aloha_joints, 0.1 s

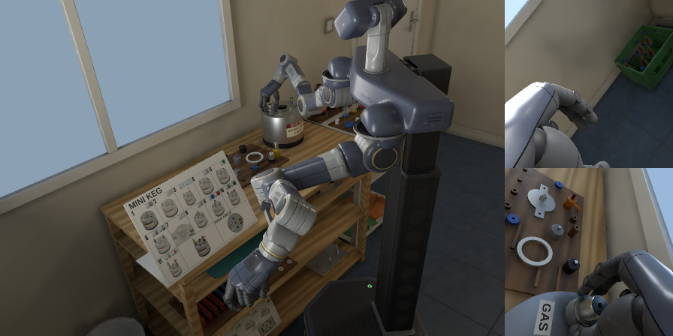R joints 76 65 3 42 36 -109 -88, 305 -684 194, 0 0 -100, 93 38 0, 31, tips 15 23 125, 24 68 126, 6 69 126, -10 40 66, -21 39 59. L joints 3 73 69 97 -38 -99 -64, 445 502 258, 0 0 -100, -95 -33 0, 45, tips 15 -17 124, 24 -76 126, 7 -77 125, -10 -40 66, -21 -39 60. Torso joints 602. Base. Camera 406 1125 979, 1 -85 -52, -100 4 -8
[0.048, 1.274, 1.205, 1.689, -0.671, -1.720, -1.126, 0.46, 0.015, -0.017, 0.124, 0.024, -0.076, 0.126, 0.007, -0.077, 0.125, -0.010, -0.040, 0.066, -0.021, -0.039, 0.060, 1.322, 1.127, 0.059, 0.739, 0.625, -1.910, -1.532, 0.32, 0.015, 0.023, 0.125, 0.024, 0.068, 0.126, 0.006, 0.069, 0.126, -0.010, 0.040, 0.066, -0.021, 0.039, 0.059, 0.602, 0.000, 0.000, 0.000]

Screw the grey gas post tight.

[0.049, 1.274, 1.205, 1.688, -0.671, -1.720, -1.125, 0.46, 0.015, -0.017, 0.124, 0.024, -0.076, 0.126, 0.007, -0.077, 0.125, -0.010, -0.041, 0.065, -0.021, -0.040, 0.060, 1.308, 1.038, 0.097, 0.913, 0.589, -1.862, -1.330, 0.14, 0.017, 0.043, 0.120, 0.023, 0.060, 0.124, 0.006, 0.061, 0.123, -0.010, 0.040, 0.063, -0.020, 0.039, 0.056, 0.602, 0.000, 0.000, 0.000]
